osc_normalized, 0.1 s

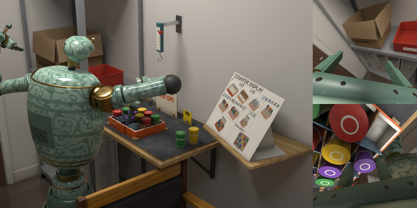R 334 -143 95, -19 30 -94, -86 -52 1, 50. L 185 631 423, 82 41 -41, 16 -83 -53, 110. Base. Camera -1296 -1654 1033, 72 59 -36, 63 -78 -1

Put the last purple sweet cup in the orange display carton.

[0.001, 0.001, -0.011, 0.000, 0.000, 0.000, 0.17, 0.000, 0.000, 0.000, 0.000, 0.000, 0.000, -1.00, 0.000, 0.000, 0.000]
